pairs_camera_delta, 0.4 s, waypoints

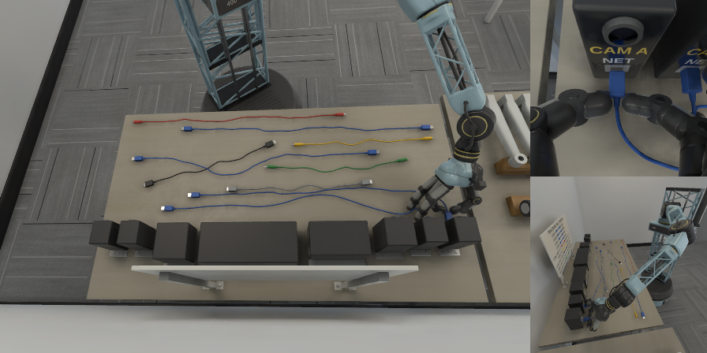R 556 108 923, -2 90 43, -100 -5 6, 9, tips 0 -19 159, 30 95 176, 0 14 161, -30 95 176. Base. Camera 976, -7 -38 -92

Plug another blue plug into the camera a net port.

position x=-2 y=+11 z=-3 rotation rx=+0.0 ry=+1.0 rz=+3.3 grip=-9 thumb thumb_x=+0 thumb_y=+17 thumb_z=-10 index index_x=+0 index_y=+0 index_z=-1 middle middle_x=+0 middle_y=-26 middle_z=-17 ring ring_x=+0 ring_y=-1 ring_z=+1 | base forward=+0 left=+0 turn_left=+0.0
